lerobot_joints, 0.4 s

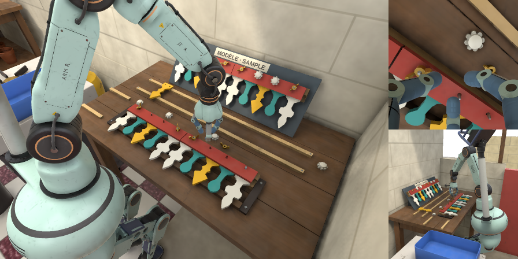R joints 33 15 116 9 40 42, 331 -228 79, -1 0 -100, 14 -99 -1, 32, tips 0 -24 146, 21 12 147, -20 12 146. Torso joints 184. Base. Camera -144 -540 676, 55 43 -71, 60 -80 -2
{"j1.pos": 33.2, "j2.pos": 15.3, "j3.pos": 116.4, "j4.pos": 8.9, "j5.pos": 40.2, "j6.pos": 42.3, "grip.pos": 22, "thumb_x.pos": 0.0, "thumb_y.pos": -24.1, "thumb_z.pos": 146.5, "index_x.pos": 21.1, "index_y.pos": 11.8, "index_z.pos": 147.0, "middle_x.pos": -20.1, "middle_y.pos": 11.9, "middle_z.pos": 146.4, "t1.pos": 183.6, "forward.pos": 0.0, "left.pos": 0.0, "turn_left.pos": 0.0}

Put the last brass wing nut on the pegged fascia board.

{"j1.pos": 37.4, "j2.pos": 22.7, "j3.pos": 104.9, "j4.pos": 9.2, "j5.pos": 44.9, "j6.pos": -1.0, "grip.pos": 14, "thumb_x.pos": 0.0, "thumb_y.pos": -17.5, "thumb_z.pos": 145.3, "index_x.pos": 13.7, "index_y.pos": 7.6, "index_z.pos": 144.7, "middle_x.pos": -15.1, "middle_y.pos": 8.8, "middle_z.pos": 144.9, "t1.pos": 183.6, "forward.pos": -0.1, "left.pos": -0.2, "turn_left.pos": 0.0}
